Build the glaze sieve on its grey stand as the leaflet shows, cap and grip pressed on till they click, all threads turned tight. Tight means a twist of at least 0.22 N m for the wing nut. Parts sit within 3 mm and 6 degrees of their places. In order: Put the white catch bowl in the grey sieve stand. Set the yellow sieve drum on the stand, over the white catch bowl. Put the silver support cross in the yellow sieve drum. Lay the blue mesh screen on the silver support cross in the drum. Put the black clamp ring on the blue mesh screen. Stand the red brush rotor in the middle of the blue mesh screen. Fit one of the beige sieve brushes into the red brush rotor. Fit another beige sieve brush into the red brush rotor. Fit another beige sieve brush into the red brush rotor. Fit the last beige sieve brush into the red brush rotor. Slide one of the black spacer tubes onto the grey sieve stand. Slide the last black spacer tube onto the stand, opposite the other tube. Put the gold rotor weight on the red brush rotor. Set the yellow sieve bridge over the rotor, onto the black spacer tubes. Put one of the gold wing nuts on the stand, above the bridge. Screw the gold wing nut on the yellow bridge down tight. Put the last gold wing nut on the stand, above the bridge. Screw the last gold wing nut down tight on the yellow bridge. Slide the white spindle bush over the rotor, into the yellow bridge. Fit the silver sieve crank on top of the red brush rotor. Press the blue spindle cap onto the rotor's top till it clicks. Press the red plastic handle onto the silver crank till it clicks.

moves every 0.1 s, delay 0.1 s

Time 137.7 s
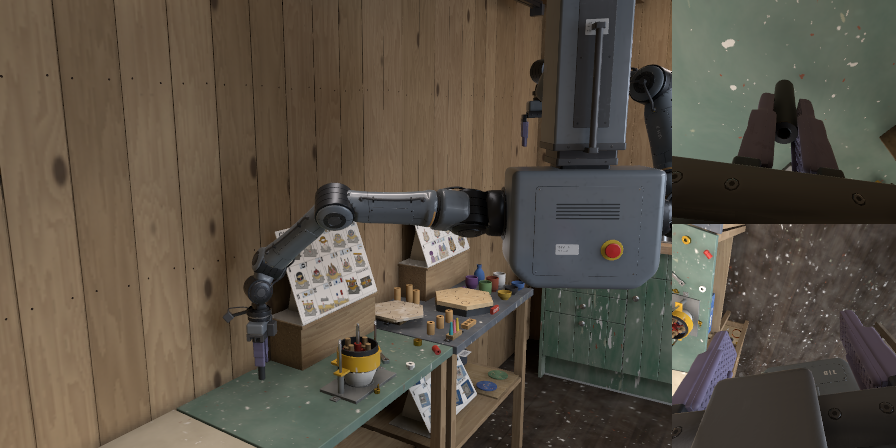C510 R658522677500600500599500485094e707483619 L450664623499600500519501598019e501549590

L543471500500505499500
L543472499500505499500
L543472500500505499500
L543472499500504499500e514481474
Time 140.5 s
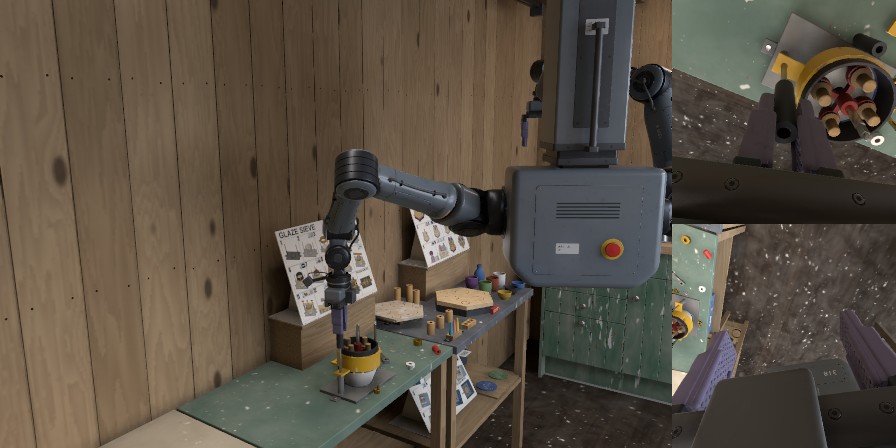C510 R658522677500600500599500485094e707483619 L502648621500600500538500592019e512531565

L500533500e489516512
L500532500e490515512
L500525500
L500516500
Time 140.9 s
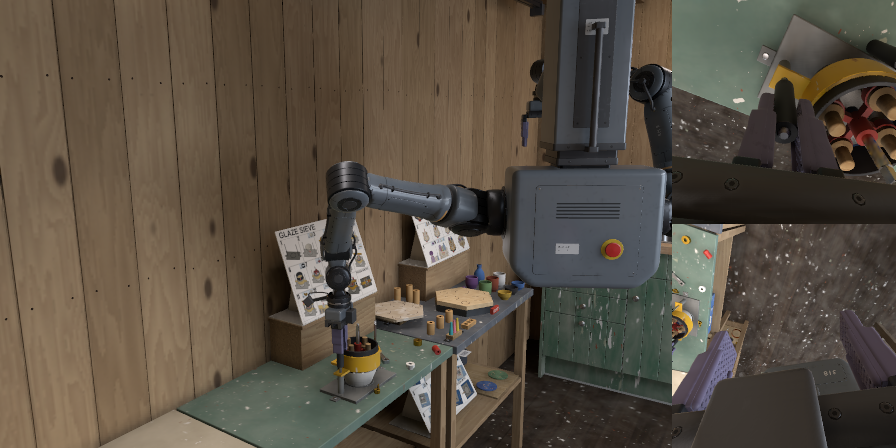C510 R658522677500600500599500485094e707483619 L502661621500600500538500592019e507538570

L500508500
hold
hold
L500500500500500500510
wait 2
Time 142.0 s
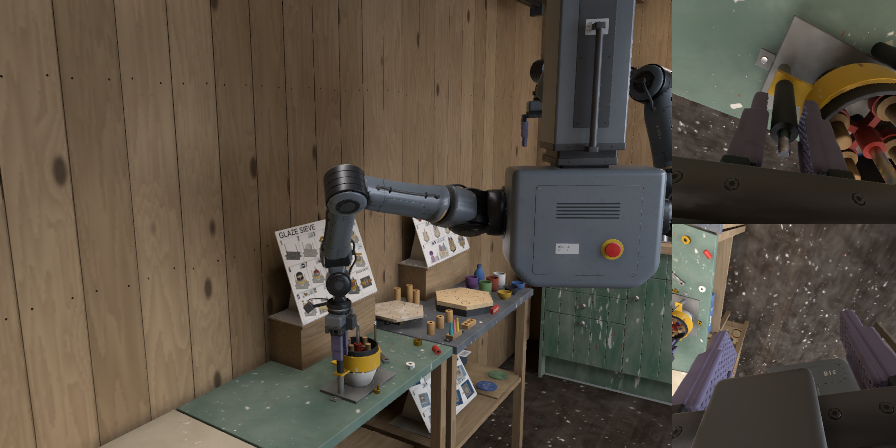C510 R658522677500600500599500485094e707482619 L502663621500600500538500592029e507538572

Le499485516
Le499484519
Le499485519
Le499487519
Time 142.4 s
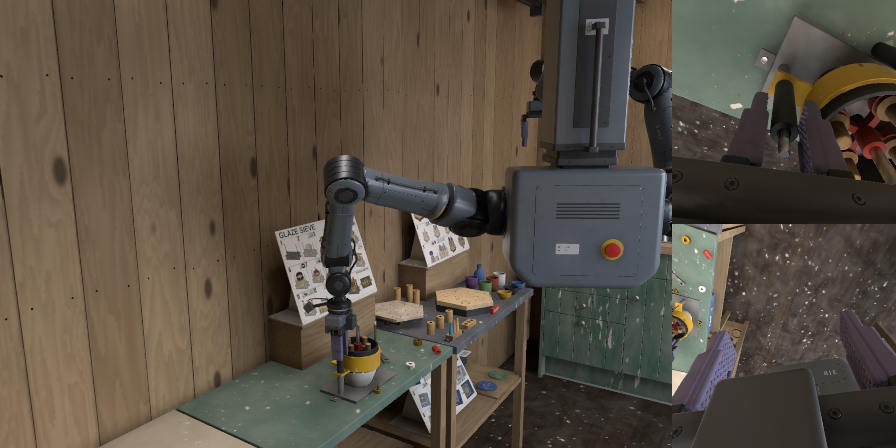C510 R658522677500600500599500485094e707483619 L502663621500600500538500592029e506531579

Le500487520
L500500500e501487520
Le501489520
Le501490520
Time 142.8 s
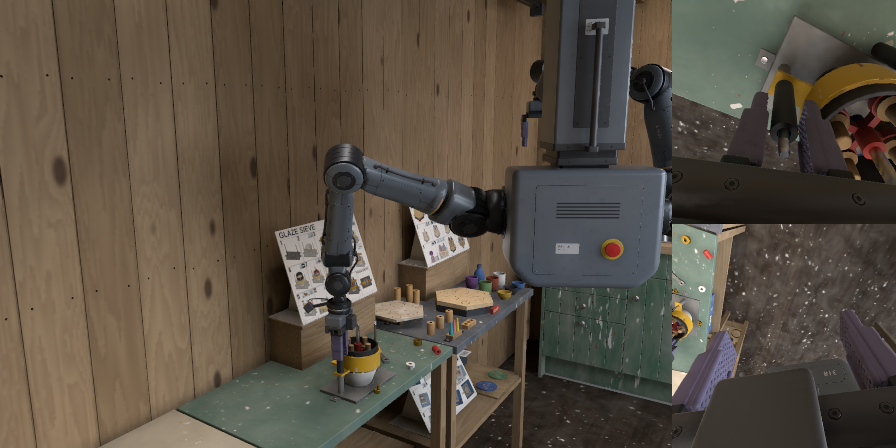C510 R658522677500600500599500485094e707483619 L502663621500600500538500592029e507526588

Le501490520
Le502491521
Le502492521
Le503493521
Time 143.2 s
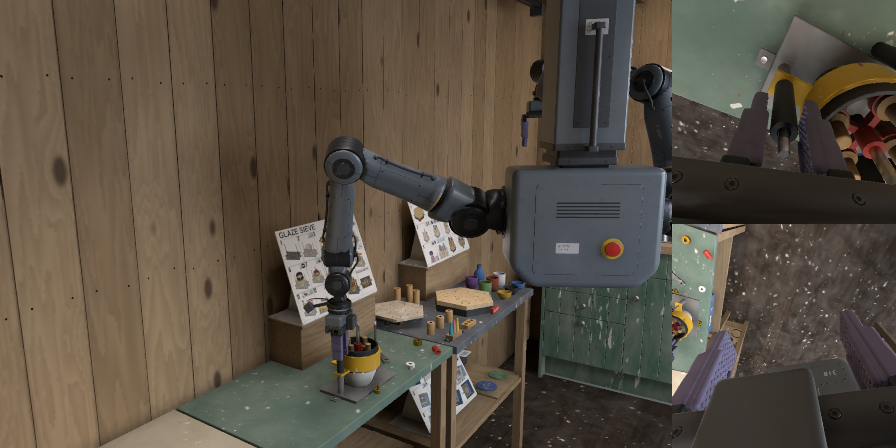C510 R658522677500600500599500485094e707482619 L502663621500600500538500592029e508522597

L500496501e504491516
L501486500e508484505
L500474500
L500462501
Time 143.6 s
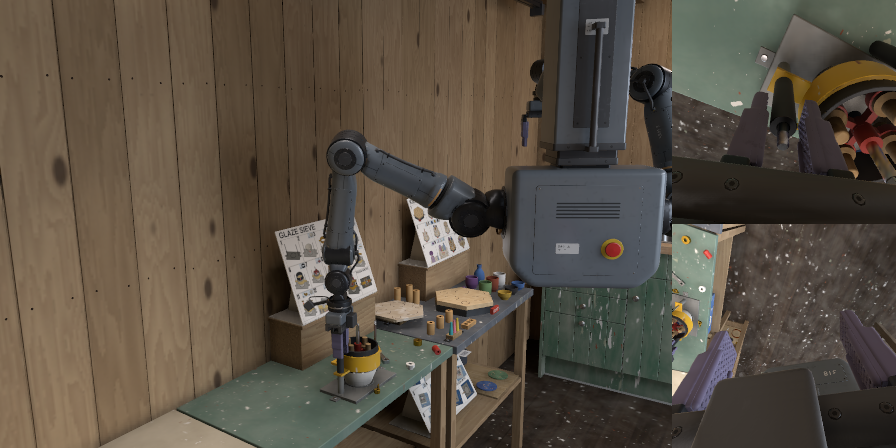C510 R658522677500600500599500485094e707483619 L502659621500600500538500592029e511515600

L505457505500499499500
L514464514500496499500
L524475525499493499500
L533486533499491500500
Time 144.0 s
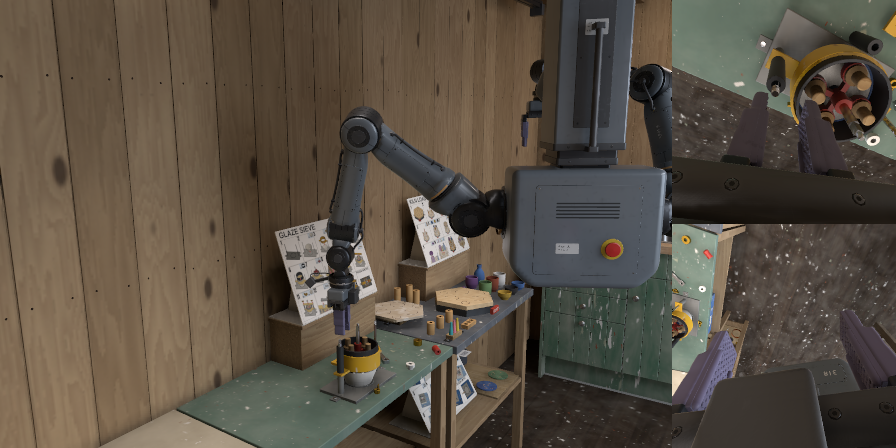C510 R658522677500600500599500485094e707483619 L506642626501600500534500594029e520503597

L537494537499490500500
L539499539499490500500
L539500540499490500500
L538500540499490500500
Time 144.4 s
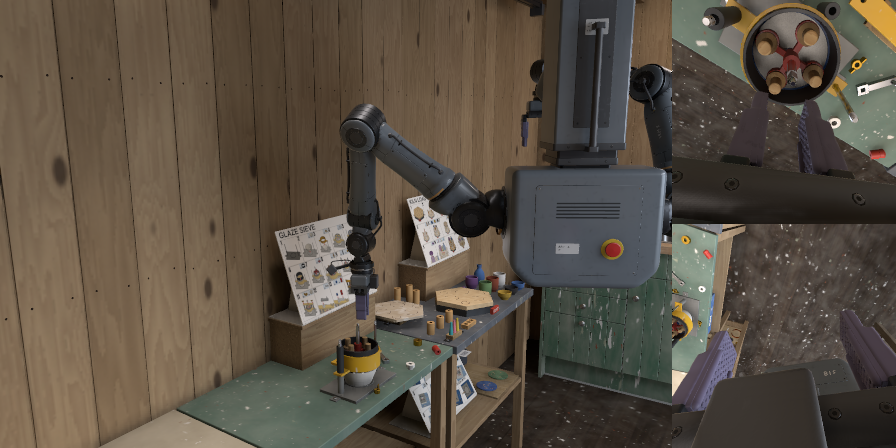C510 R658522677500600500599500485094e707483619 L523640642500600498520501598029e517507604

L538500539499490499500
L539501539499489500500e487525531
L538501539499489500500e493524538
L538500539500490500500e497523540
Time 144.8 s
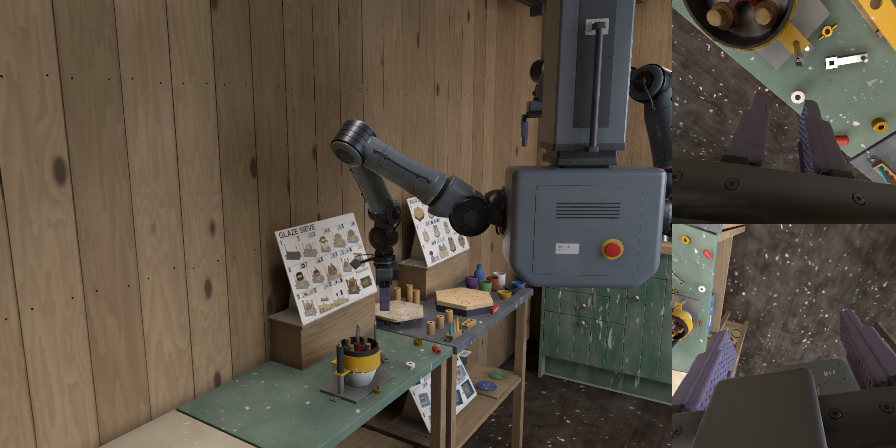C510 R658522677500600500599500485094e707483619 L540640659501600497504503600029e512518619

L537500539500491500500e503520542
L537500539500490500500e513511546
L537499539499490500500e523501549
L538499539499490500500e531495549
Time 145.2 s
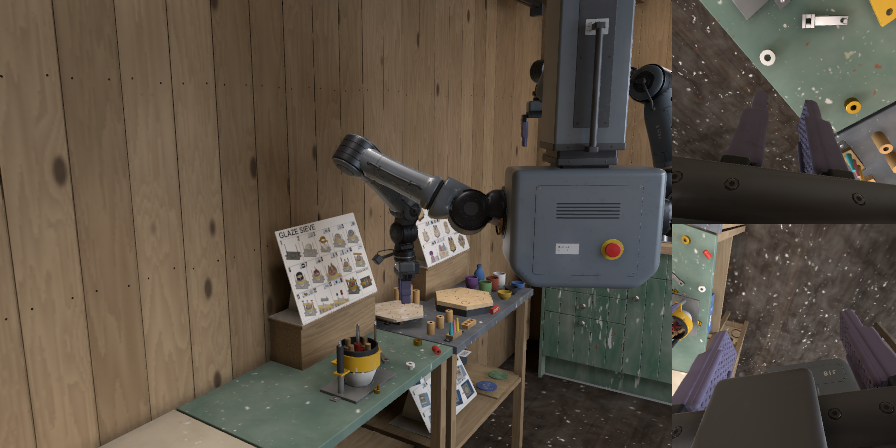C510 R658522677500600500599500485094e707483619 L557640675501600496488504599029e519523639

L539500540500490500500e532499545
L540501540500490500500e533501541
L539500539500490500500
L539500539500490500500
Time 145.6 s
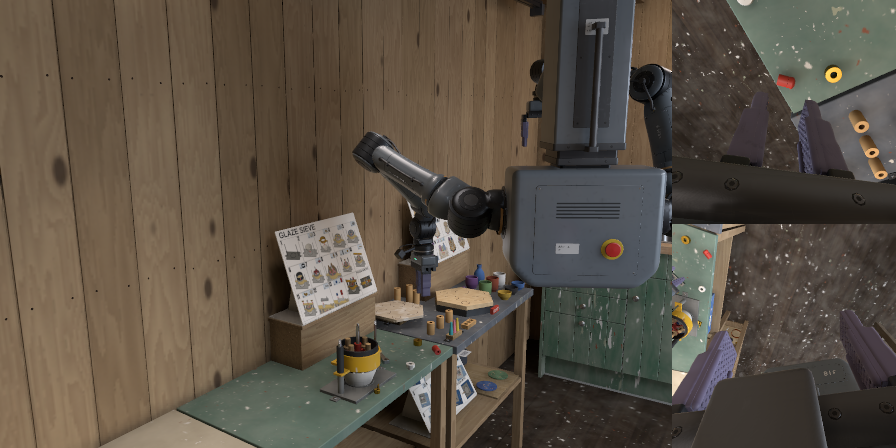C510 R658522677500600500599500485094e707483619 L575640692501600495473505596029e535522658

L537500537499491499500
L529500528499493499500
L518500519500495500500
L509500509
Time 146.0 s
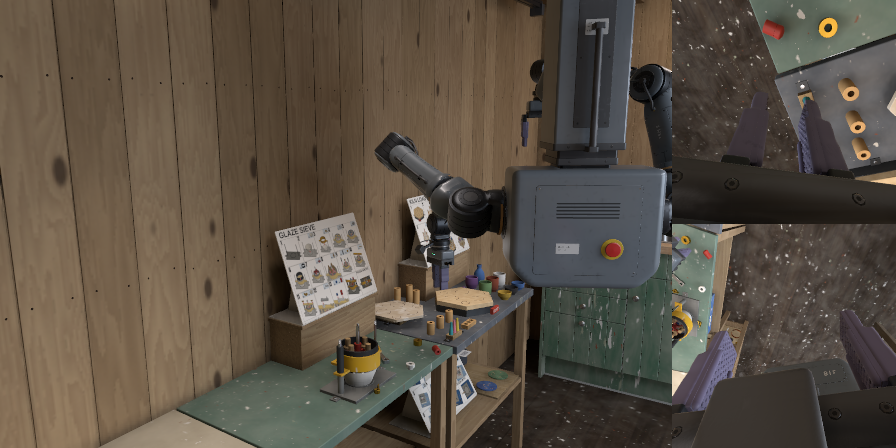C510 R658522677500600500599500485094e707483619 L589640706502600493461507592029e548524668

hold
hold
L499500501
hold
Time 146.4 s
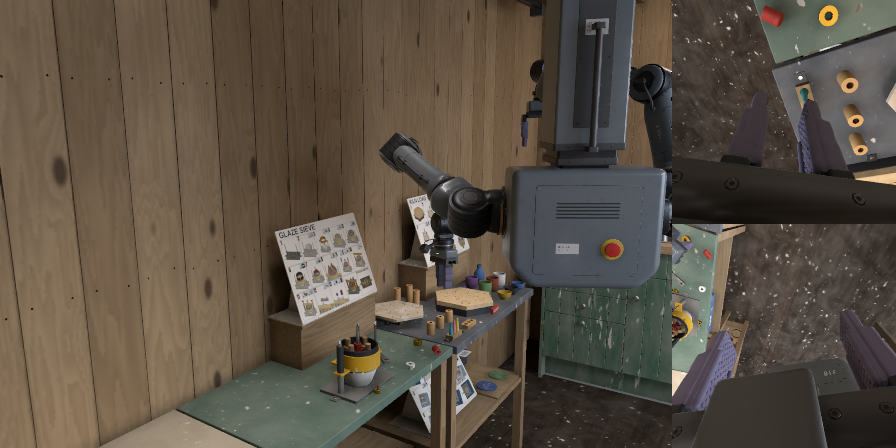C510 R658522677500600500599500485094e707483619 L591640707502600494460506591029e549524668

B501499504
B504497509
B507494516
B510492522
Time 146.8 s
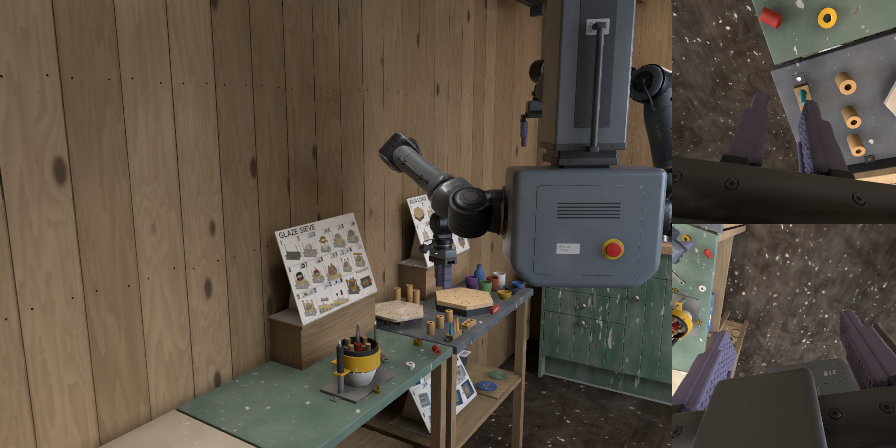C510 R657522678500600500599500487094e707483622 L589640707502600494458506591029e548524667

B513490527
B515488533
B518486539
B520484544
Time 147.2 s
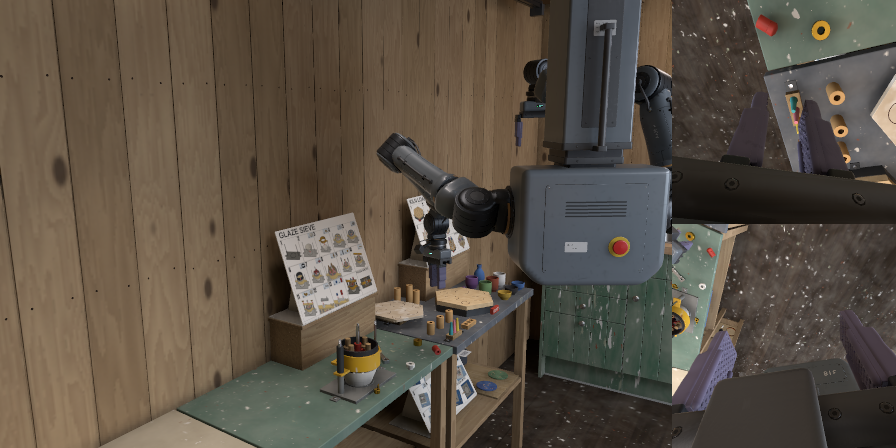C510 R653522684500600500600500496094e709483634 L583640707502600494450506586029e546524662

B523482549
B525480554
B528479559
B530478563
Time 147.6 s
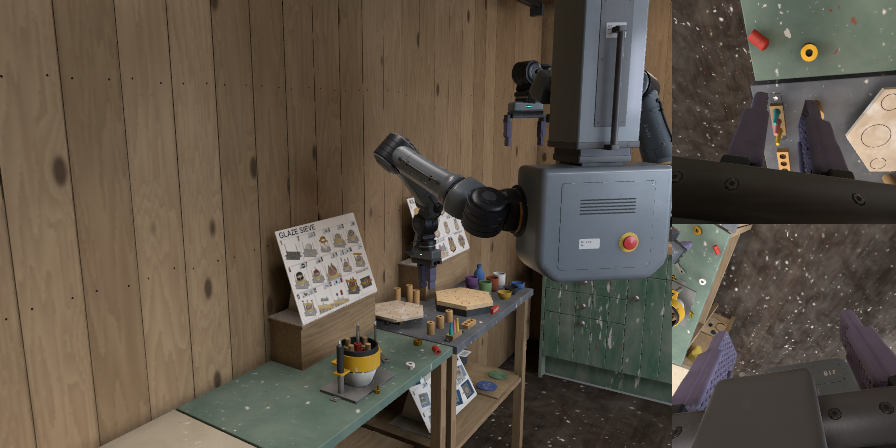C510 R646522694500600500599500512094e709483654 L574640705503600495437506577029e543524655

B531477567
B533475570
B535474573
B536474576
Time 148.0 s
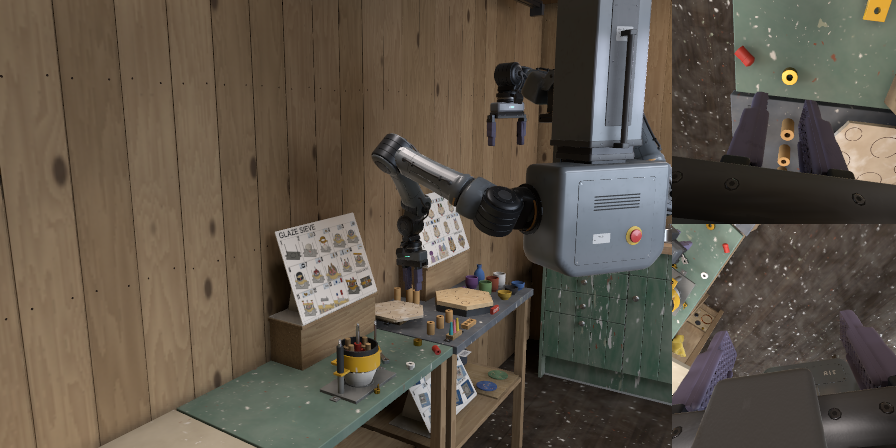C510 R634522705500600500595500532094e703483680 L561640701504600495422506563029e542524645

B537473579
B538472581
B539472582
B539472583
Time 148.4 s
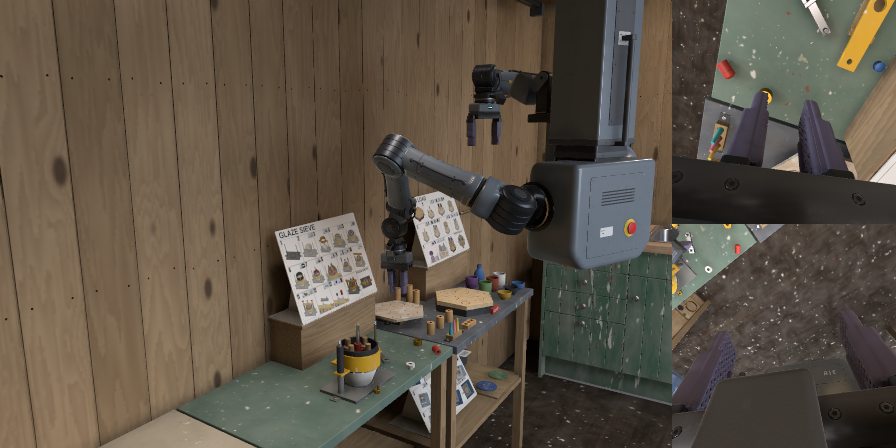C510 R618522714500600500584500554094e691483707 L548640692505600497409506542029e543524633

B540471583
B540471584
B540471583
B539472583
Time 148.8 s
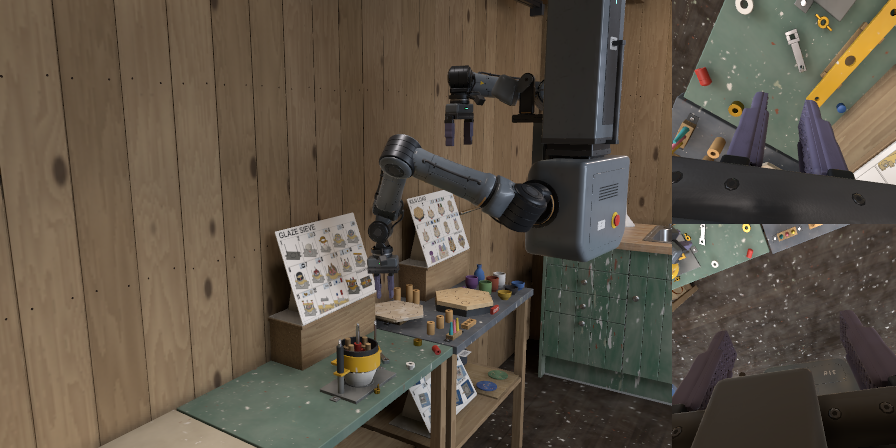C510 R599522719500600500567500574094e671483731 L536640680506600498402506517029e547524622

B538472581
B537473579
B537473577
B536474575
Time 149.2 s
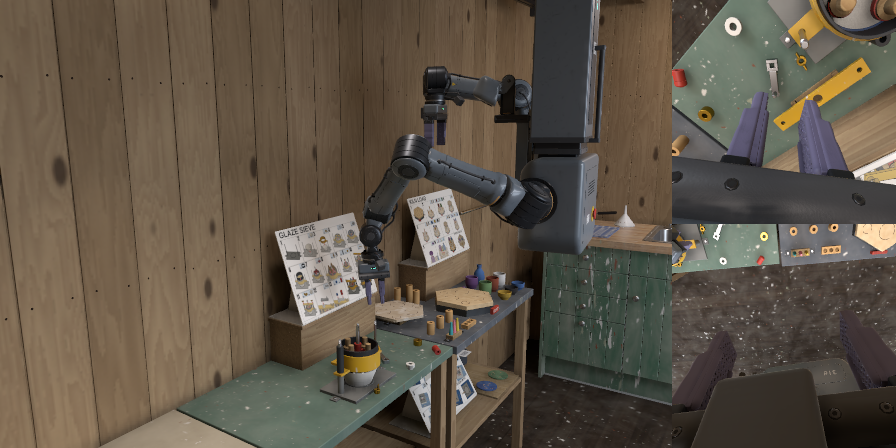C510 R580522719500600500547500588094e647483748 L529640666506600500401506492029e553524612

L500500500 B534475572
B532476569
B530477565
B528478560
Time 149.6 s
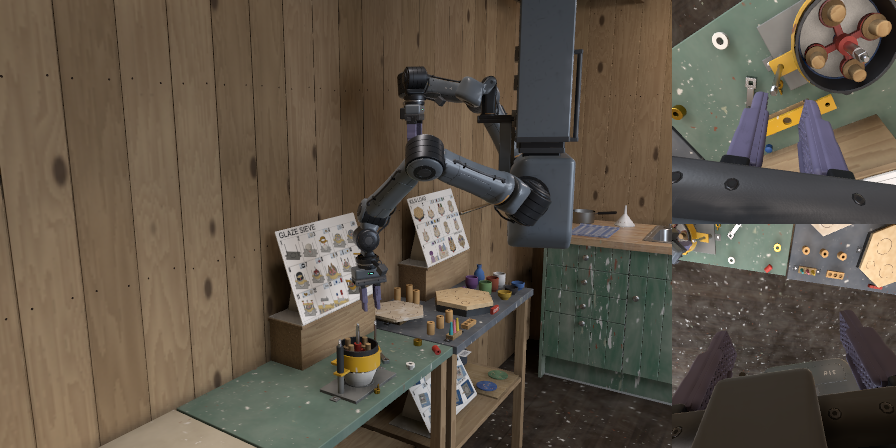C510 R563522715500600500526500596094e623483758 L525640652506600501405506471029e561524605

B526480556
B524482552
B522483547
B519485541
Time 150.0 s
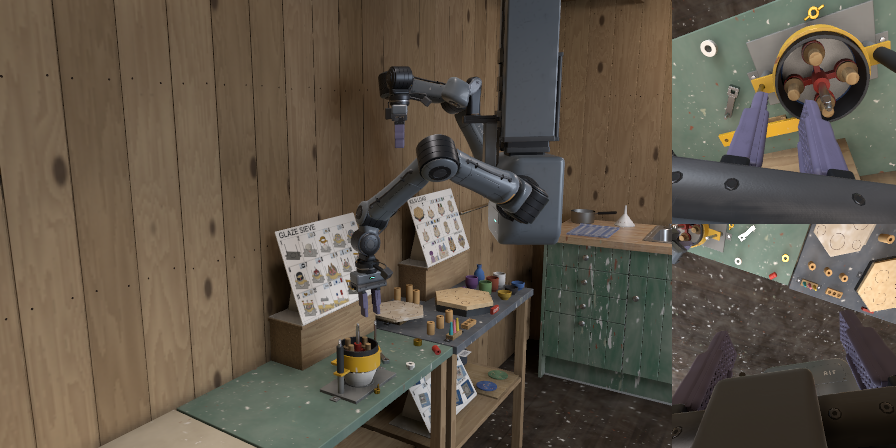C510 R551522710500600500510500600094e604483762 L525640641506600502411506455029e567524601

B516487535
B514489530
B511491525
B508493519
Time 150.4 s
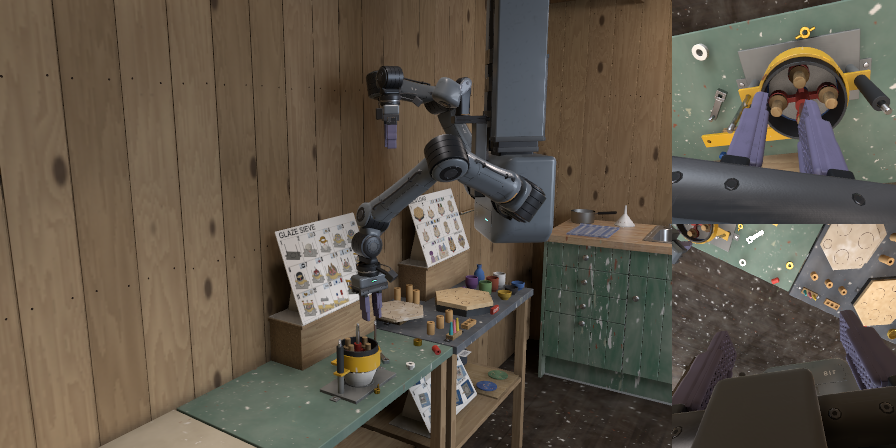C510 R545522706500600500499500600094e593483763 L525640635506600503416506446029e571524599

B505495512
B503498506
hold
hold
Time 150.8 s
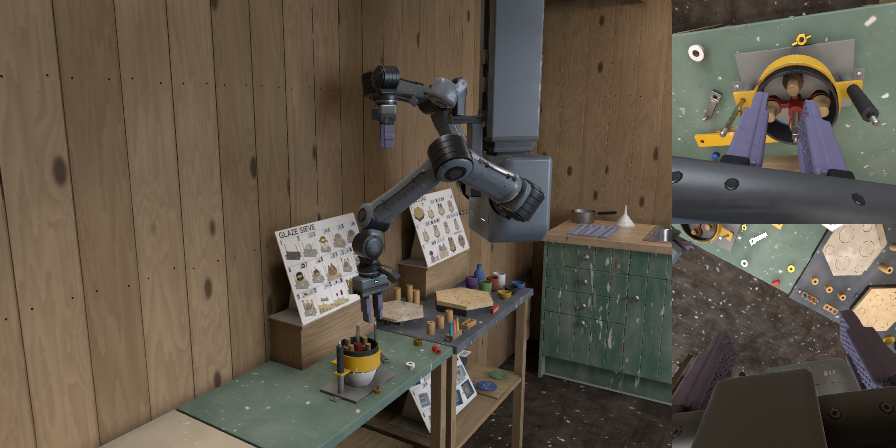C510 R543522704500600500496500600094e590483763 L526640632506600503418506443029e572524599

hold
L500492500e504500495
L500482500500500501500e508499492
L499470500499500502500e513490493
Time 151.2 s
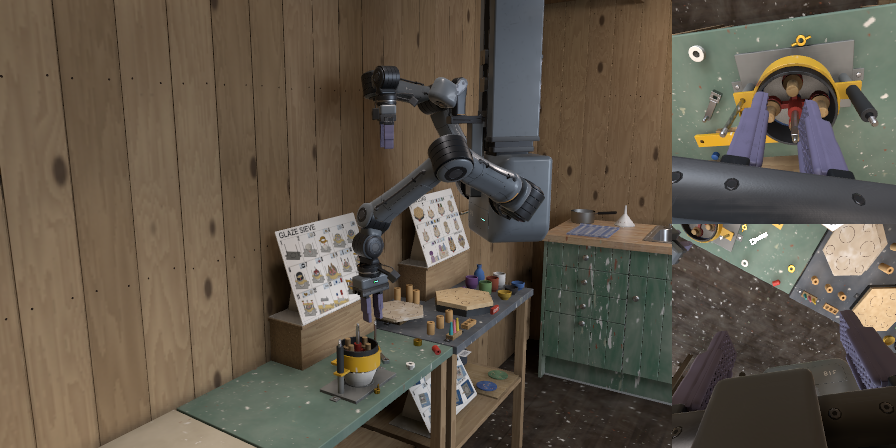C510 R543522704500600500496500600094e590483763 L526638632505600503418506443029e574524597

L499463500498500503500
L499467499498500503500
L500478499498500502500
L500490500499500501500
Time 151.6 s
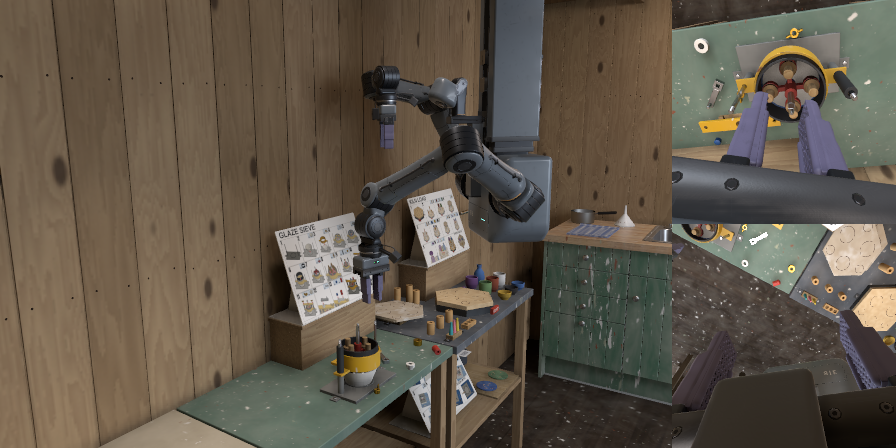C510 R543522704500600500496500600094e590483763 L525624632501600500418501443029e580517596

hold
L500500500
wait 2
L500500499
L500499497500500501500
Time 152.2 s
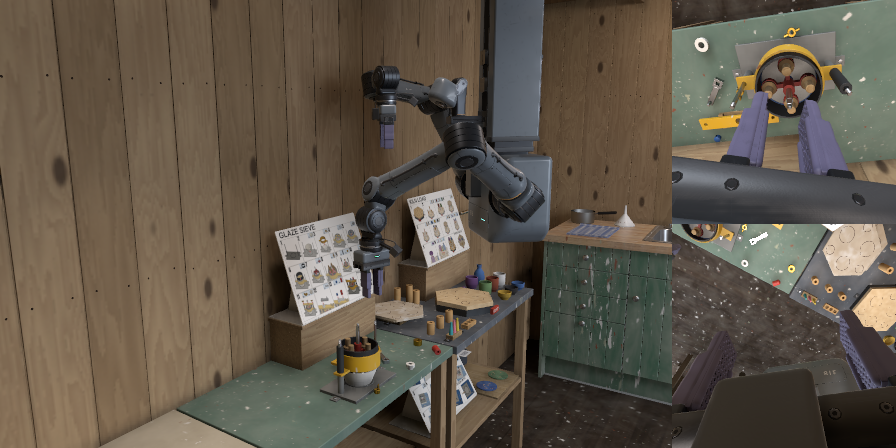C510 R543522704500600500496500600094e590483763 L525622632500600500418500443029e580517596

L500497494
L500495490499499501500
L500494486499499502500
L500493483499499502500e511495494
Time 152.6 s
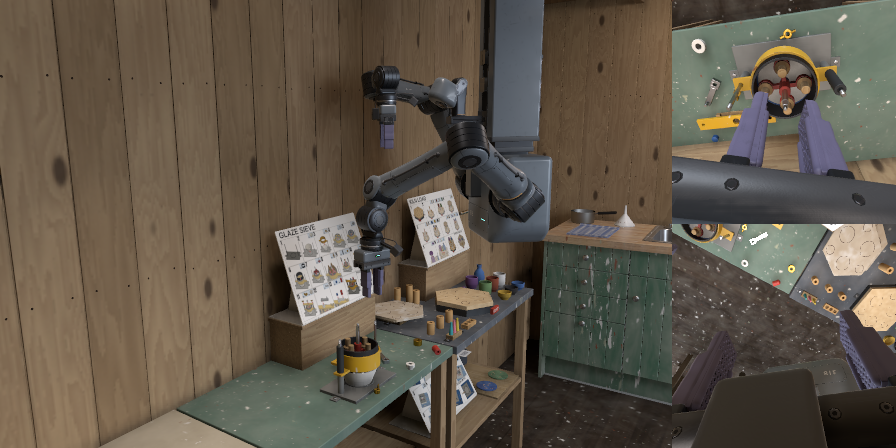C510 R543522704500600500496500600094e590483763 L525621629498600499418498442029e583516593

L501492481499499502500e513493494
L501491478499499503500e516494492
L502490476499499503500e518494491
L503489474499498503500e520494490
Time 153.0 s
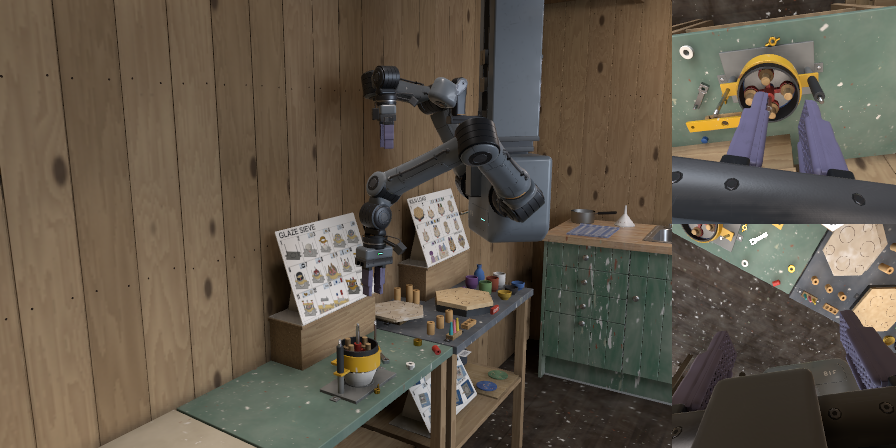C510 R543522704500600500496500600094e590483763 L525617620494600498419494441029e590513590

L505488473499498504500e523495489
L507489472499499504500e525497488
L508490472500499504500e526498488
L509491472501498504500e527500487
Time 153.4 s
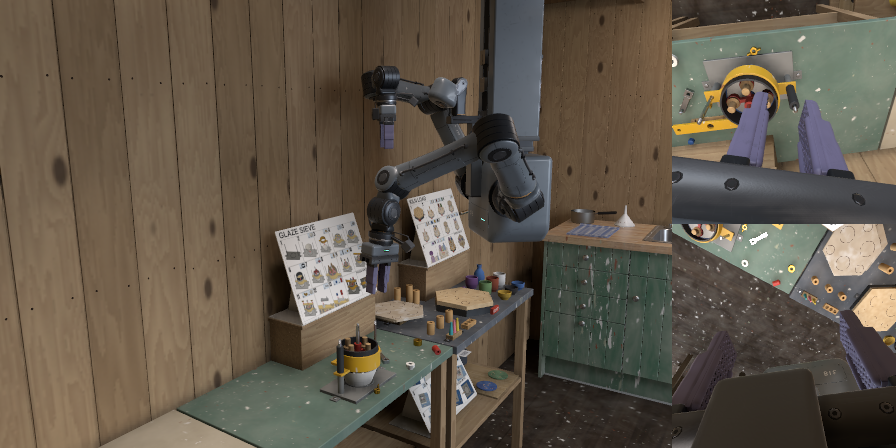C510 R543522704500600500496500600094e590483763 L527612607489599497421489439029e601512584

L510492473501498504500e528502487
L512494474501499504500e529504487
L513496476502500504500e530507487
L513498480502500504500e530509487
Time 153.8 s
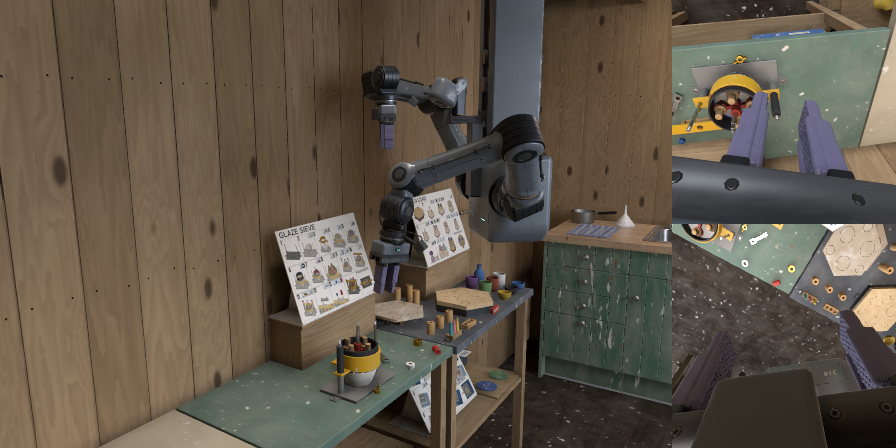C510 R543522704500600500496500600094e590483763 L532609595482598499423486438029e614514578

L513500484503501505500e529513487
L513503487504502505500e529516487
L512506491504502504500
L511508494505500504500
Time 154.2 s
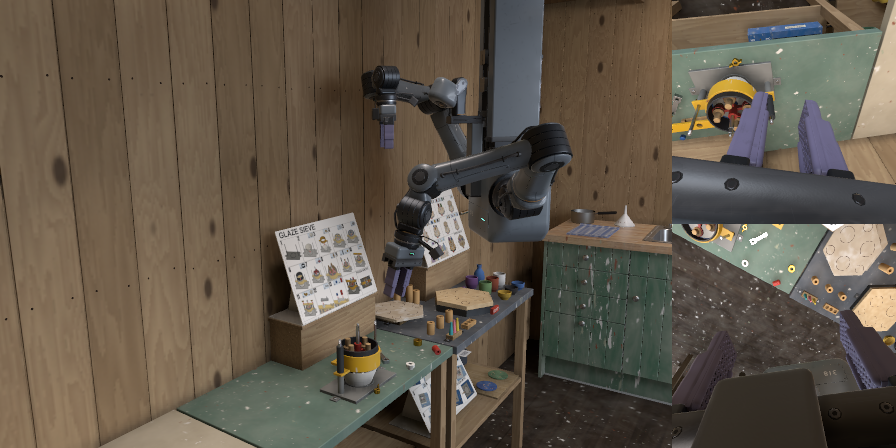C510 R543522704500600500496500600094e590483763 L537609589475597505423484438029e626521571

L511510495506497503500
L511512497506495502500e519524490
L510514500506494502500e517526491
L508516504507494501500e514525492
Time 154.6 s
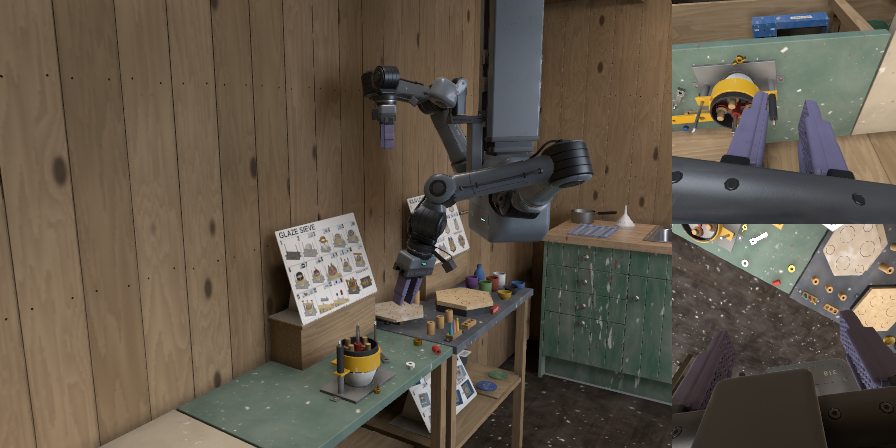C510 R543522704500600500496500600094e590482763 L542614587471595513427486433029e635531567

L506516508508495500500e510525493
L504516512508496500500e506526494
L502516517507497500500e502525495
L499515520507498500500e500526495
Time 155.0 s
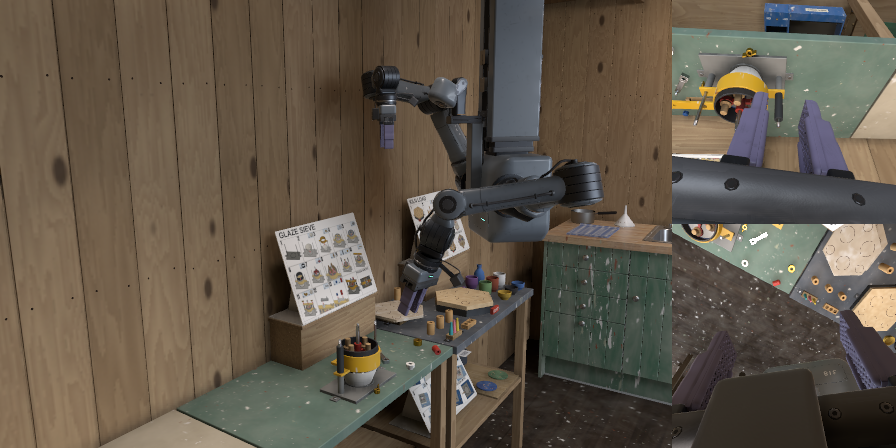C510 R543522704500600500496500600094e590482763 L545621591469593522432495427029e638542564

L497514522507500500500e498526495
L496513526506501500500e494524496
L495512528505501500500e491520497
L494510528505502499500e487518497
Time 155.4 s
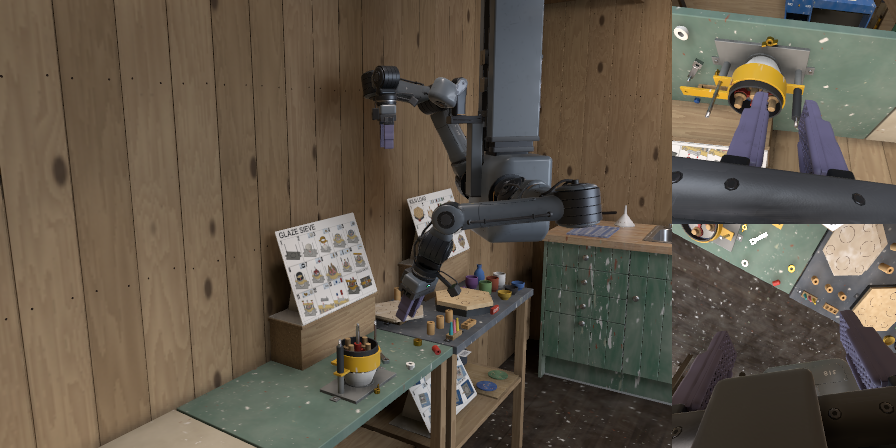C510 R543522704500600500496500600094e590483763 L544627602469590531432502427029e635553563

L493508528504504499500e484516499
L493506529503504500500
L494505528502504500500
L495504527501505499500e482512500
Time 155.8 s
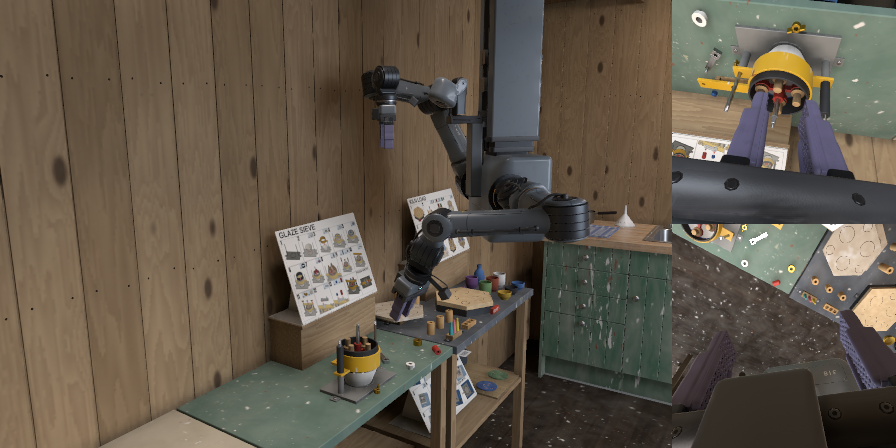C510 R543522704500600500496500600094e590483763 L541631615472589537428506431029e628560563

Re500498498 L494502526501505499500e480505501
L494501523500505499500e480501501
Re500502501 L495500523499506500500e479499502
L496500520498506500500e482498502
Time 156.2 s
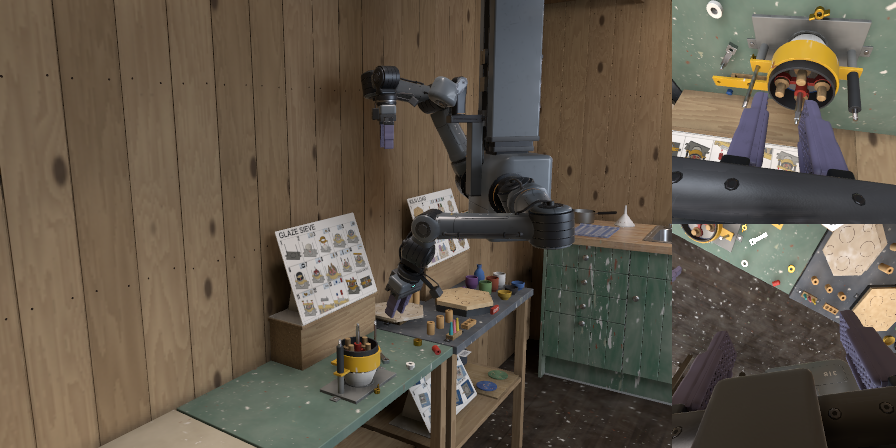C510 R543522704500600500496500600094e590482763 L539632626476589540423508437029e619561564

L497500515497505499500e482497503
L497499514497504499500e483494503
L497498512497504500500e485493503
L498498509496504500500e486492504
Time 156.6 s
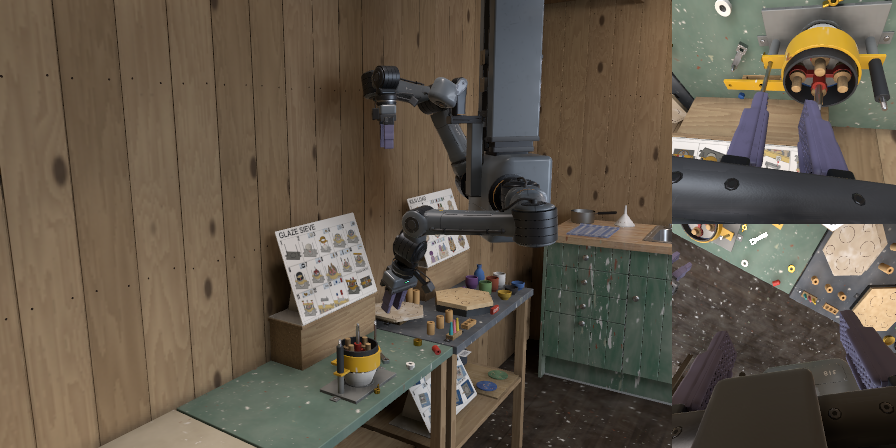C510 R543522704500600500496500600094e590483763 L538632632479590537419506442029e612559565

L499499507496504500500e488492502
L499498505496503500500e489492503
L499498503496503500500e490491503
L498498502496503500500
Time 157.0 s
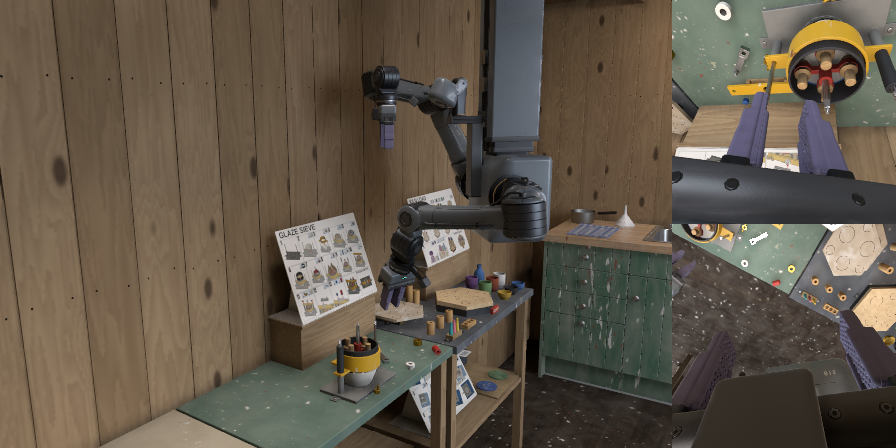C510 R543522704500600500496500600094e590482763 L537631635481593533416502446029e606555567

L499499501496502500500e492490503
L499499500496501500500
L499498499496501500500
L499498500497501500500e495492502
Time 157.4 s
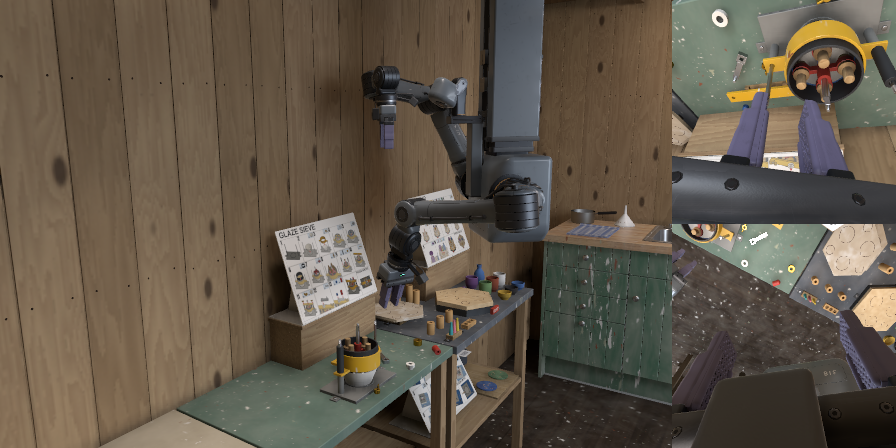C510 R543522704500600500496500600094e590483763 L537630635482594528414498449029e603552568

L499498500498501500500
L500499499
L500500499499501500500
hold
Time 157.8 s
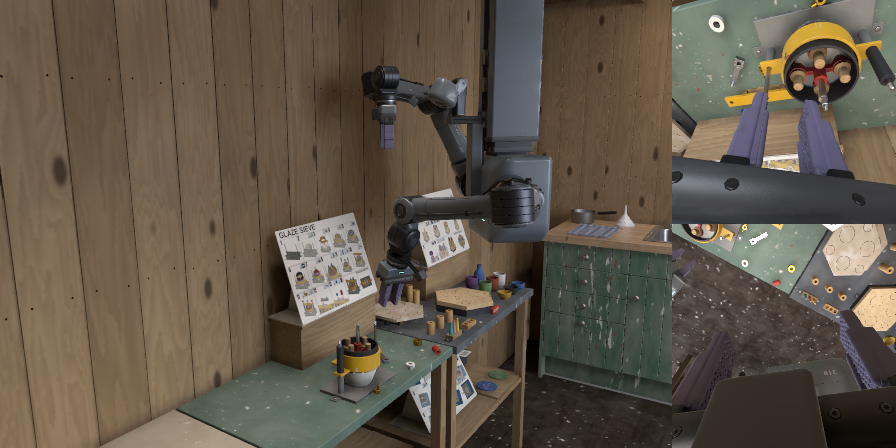C510 R543522704500600500496500600094e590483763 L537630635482595525413497450029e602550569

hold
hold
L497492502499499499500
L493487504497499498505
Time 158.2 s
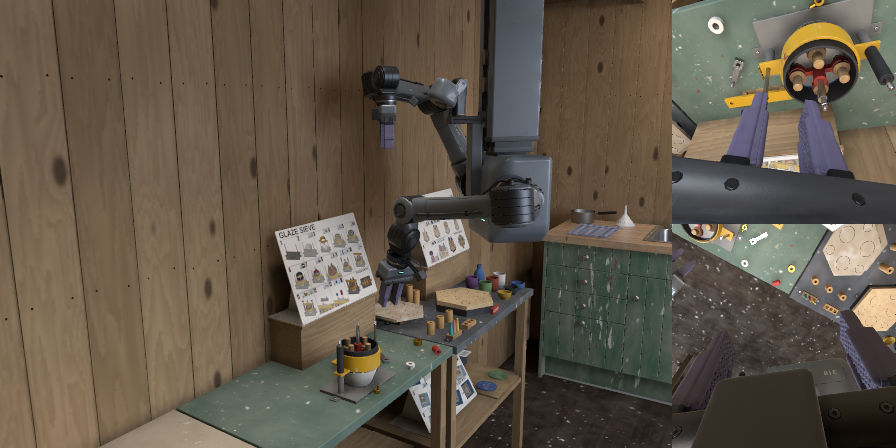C510 R543522704500600500496500600094e590483763 L536628636483595524413497450029e601549569

L483497509493500496500
L475513514490499493500e445485531
L468523517488498490500e434486545
L465527517486498489500
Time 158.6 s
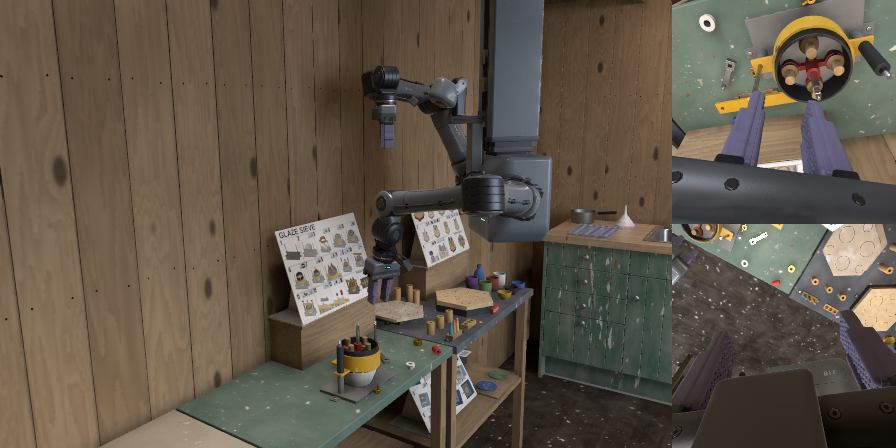C510 R543522704500600500496500600094e590482763 L526632641492599510414498449034e580543583

L465530519486499490500
L466532519486499491500e445501571
L467534517486499491500e452508577
L468534516487499492500e462519577
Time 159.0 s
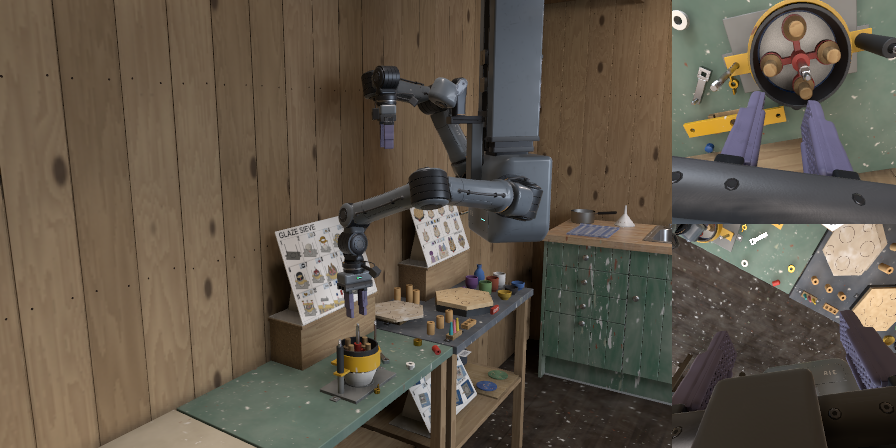C510 R543522704500600500496500600094e590483763 L511646649507599489415500448034e556545614

L473534515489498493500e472531574
Re499500501 L477532512490499494500e482538569
L485534508493500496500
L493539504
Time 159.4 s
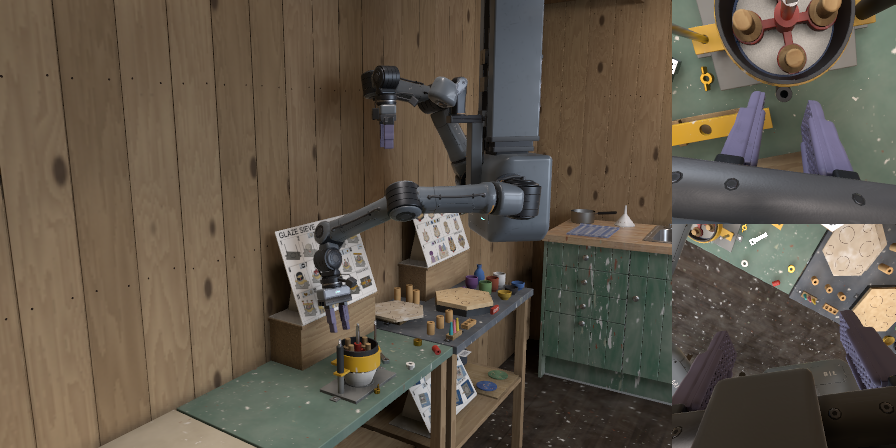C510 R543522704500600500496500600094e590483763 L501661656516595475416500446034e548560644

L497536499499500500500
L500529498
L500518500
hold
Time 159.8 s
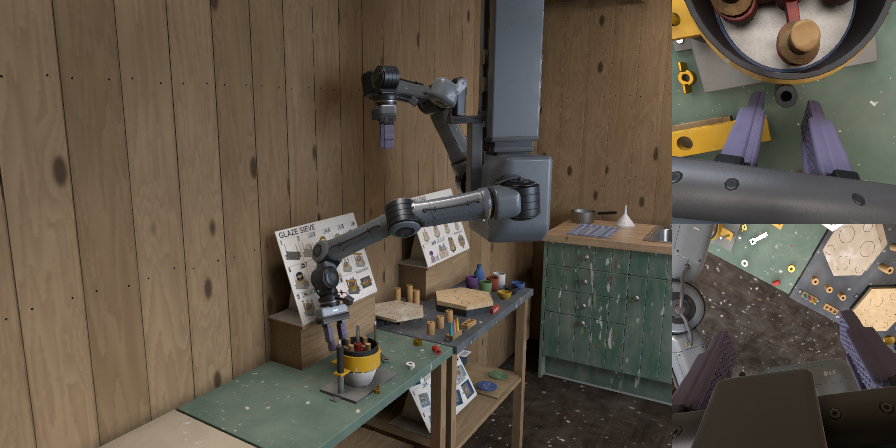C510 R543522704500600500496500600094e590483763 L501673656517595474416500446034e549571650

hold
hold
L501506498
L501513497
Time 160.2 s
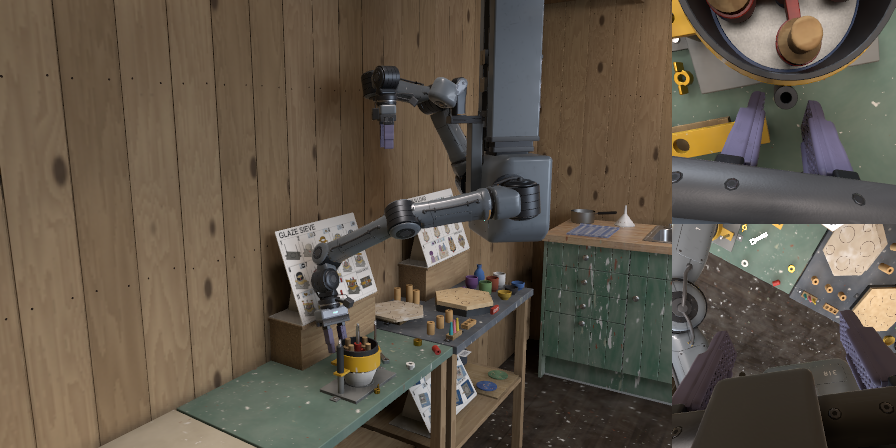C510 R543522704500600500496500600094e590483763 L500674655516595474416500446034e549572650

L503519496
L503521495
L503518494
L502513496
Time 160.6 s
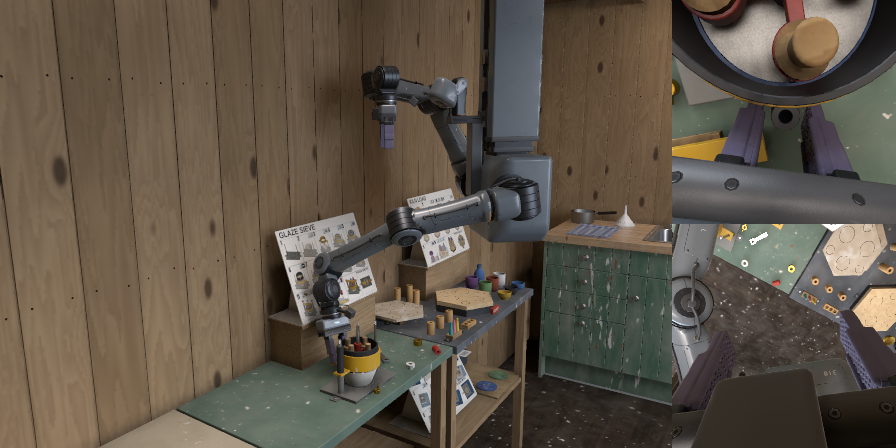C510 R543522704500600500496500600094e590483763 L502683653517595474416500446034e550578652

L501507499
hold
L500500500
L500500500500500500466
L500500500
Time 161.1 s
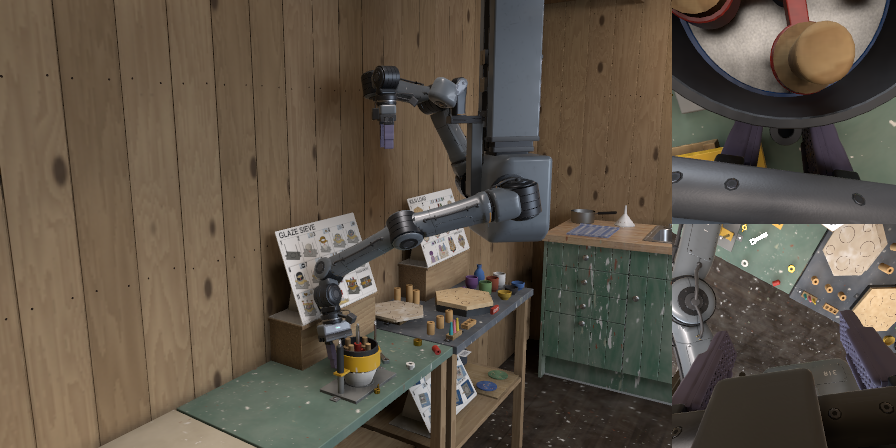C510 R543522704500600500496500600094e590483763 L502685653516595474416500446034e551579652

hold
hold
hold
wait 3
L500489500
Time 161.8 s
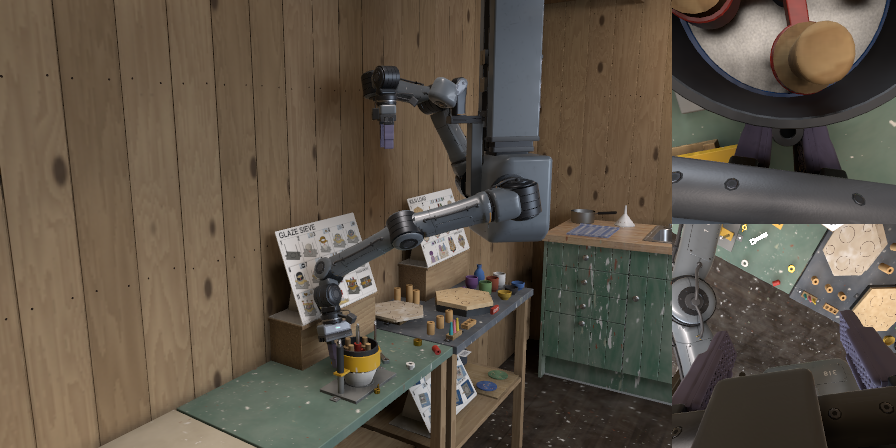C510 R543522704500600500496500600094e590483763 L502685653516595474416500446022e551579652

L500476500
L499462498
L500452500e495460481
L500445499
